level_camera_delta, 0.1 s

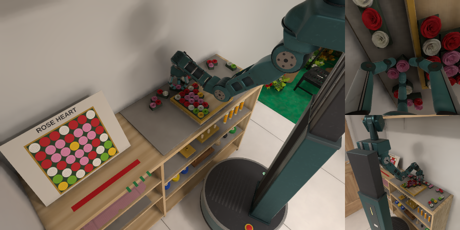R 35 925 1022, 0 100 0, -4 0 -100, 35, tips 0 -26 153, 22 13 153, -22 13 152. Base. Camera 1731, 0 76 65, 100 0 0

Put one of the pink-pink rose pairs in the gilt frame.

R500500500500500500491t500506500i496497500m503498501 B500500500
